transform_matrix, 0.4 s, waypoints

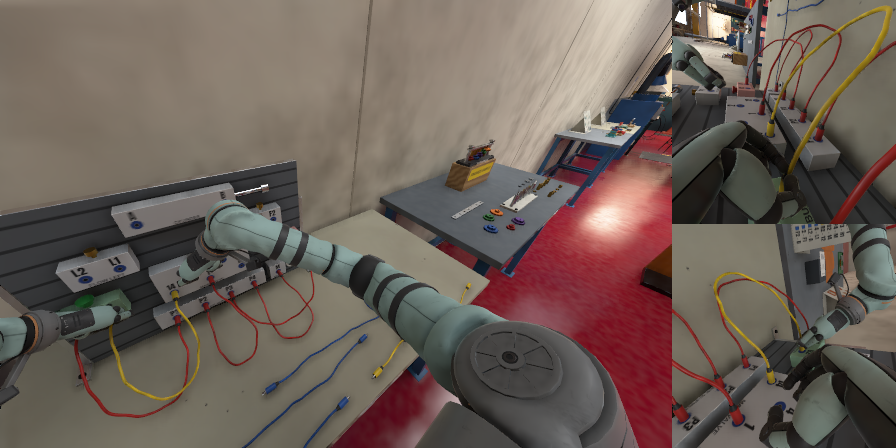R 566 -48 232, 57 -14 -81, 0 99 -17, 12, tips 14 22 91, 14 57 92, 6 37 63. L 605 139 163, 57 -3 -82, 0 100 -4, 1, tips 16 -28 90, 16 -46 91, 5 -37 54. Base. Head -38 31. Camera 103 -55 637, 64 -52 -57, -61 -79 5
right matrix: -0.819 0.001 0.573 0.566 -0.096 0.986 -0.139 -0.048 -0.565 -0.169 -0.807 0.232; gripper: 0.012; thumb: 0.014 0.022 0.091; index: 0.014 0.057 0.092; middle: 0.006 0.037 0.063
left matrix: -0.819 0.004 0.574 0.605 -0.018 0.999 -0.032 0.139 -0.573 -0.036 -0.818 0.163; gripper: 0.001; thumb: 0.016 -0.028 0.090; index: 0.016 -0.046 0.091; middle: 0.005 -0.037 0.054
base: 0.000 0.000 0.000
head: -0.656 0.541

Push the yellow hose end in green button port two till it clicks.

right matrix: -0.821 0.001 0.572 0.567 -0.096 0.986 -0.139 -0.048 -0.563 -0.169 -0.809 0.231; gripper: 0.013; index: 0.015 0.057 0.092
left matrix: -0.818 0.002 0.575 0.617 -0.019 0.999 -0.030 0.141 -0.574 -0.035 -0.818 0.162; gripper: 0.000; thumb: 0.015 -0.037 0.086; index: 0.017 -0.039 0.088; middle: 0.005 -0.038 0.053
